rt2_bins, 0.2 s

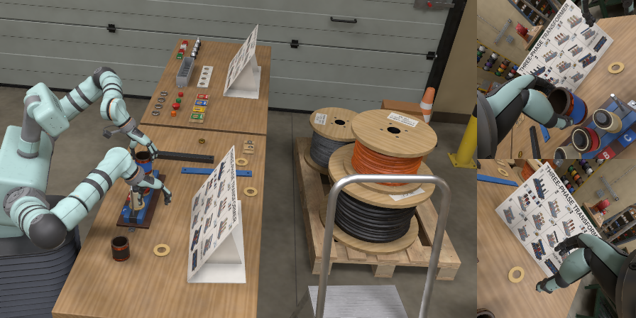R 503 -258 1052, 0 0 -100, 100 0 0, 68, tips 13 -1 105, 18 79 106, 3 80 105. L 482 -32 1064, 0 0 -100, -94 34 0, 51, tips 13 -9 105, 18 -74 106, 3 -72 106. Base. Camera 458 -1483 2085, 20 79 -58, 98 -21 6

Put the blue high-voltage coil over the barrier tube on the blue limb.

0 128 128 128 128 128 128 41 128 128 128 128 128 128 128 128 128 128 128 128 128 128 128 139 128 128 128 128 128 128 128 128 128 130 164 107
